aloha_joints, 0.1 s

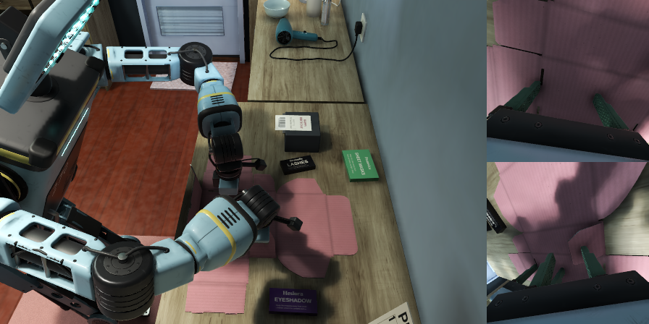R joints 116 24 -102 76 -71 58 -136, 586 -56 56, 0 42 -91, 2 -91 -42, 50. L joints 112 20 -101 92 -96 77 -106, 503 58 15, 1 0 -100, 1 -100 0, 101. Torso joints 397. Base. Camera 615 -688 914, -7 71 -70, 100 7 -3
[1.955, 0.343, -1.758, 1.600, -1.679, 1.352, -1.852, 0.92, 2.020, 0.420, -1.783, 1.330, -1.235, 1.021, -2.375, 0.46, 0.397, 0.000, 0.000, 0.000]

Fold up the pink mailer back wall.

[1.933, 0.343, -1.768, 1.588, -1.692, 1.327, -1.865, 0.92, 1.984, 0.378, -1.808, 1.285, -1.236, 0.974, -2.390, 0.46, 0.398, 0.000, 0.000, 0.000]
